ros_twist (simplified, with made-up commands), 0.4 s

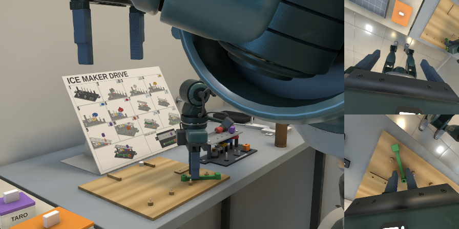R 390 -292 880, 0 0 -100, -60 80 0, 22. L 346 65 1199, 0 0 -100, 0 -100 0, 110. Base. Camera -16 507 1226, 50 -84 -21, -86 -51 -1

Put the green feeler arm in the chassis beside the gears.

right_twist: {linear: {x: 0.000, y: 0.000, z: -0.015}, angular: {x: 0.00, y: 0.00, z: 0.00}}
right_gripper: {position: 0.022}
left_twist: {linear: {x: 0.000, y: 0.000, z: 0.000}, angular: {x: 0.00, y: 0.00, z: 0.00}}
left_gripper: {position: 0.110}
cmd_vel: {linear: {x: 0.000, y: 0.000}, angular: {z: 0.000}}
